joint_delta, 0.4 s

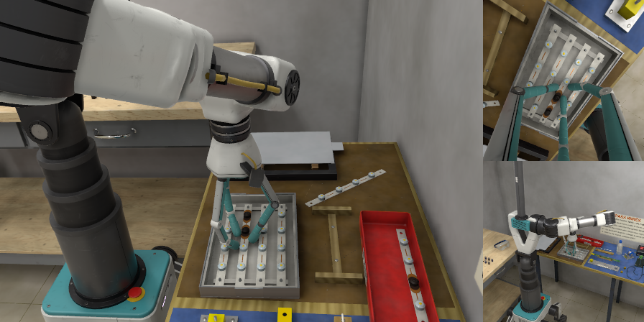R joints 102 54 -124 119 -102 64 67, 393 -198 722, 0 0 -100, -100 0 0, 22, tips 0 -18 200, 15 9 200, -15 9 200. Torso joints 281. Camera 483 -774 1234, -12 84 -52, 99 9 -7

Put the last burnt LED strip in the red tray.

R500500500500500500500478t500502500i496497500m505497500
